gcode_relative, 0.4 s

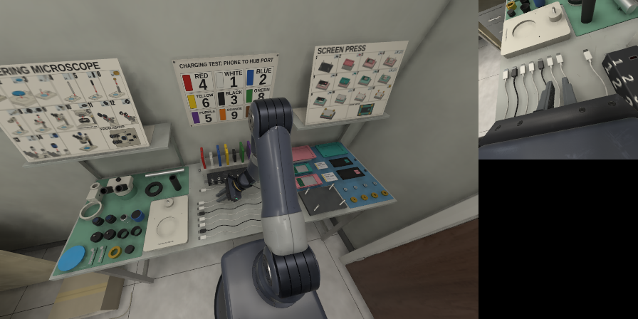R 415 154 53, 3 74 -67, 100 -1 3, 18. Base. Head -12 48. Camera 18 137 762, 65 -14 -74, -21 -98 0

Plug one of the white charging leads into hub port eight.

G91 G1 X-9.7 Y48.1 Z-24.3 A15.6 B1.1 C1.6 S18.0
